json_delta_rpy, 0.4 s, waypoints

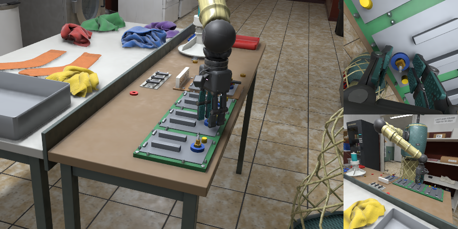R 639 -65 40, 0 0 -100, 25 -97 0, 41. Camera 1073 864 515, -29 -86 -42, -95 30 5

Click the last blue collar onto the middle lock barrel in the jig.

{"arm": {"position": {"x": -0.8, "y": 0.4, "z": 5.6}, "rotation": {"roll": -0.1, "pitch": 0.0, "yaw": 0.0}, "grip": 0.18}}
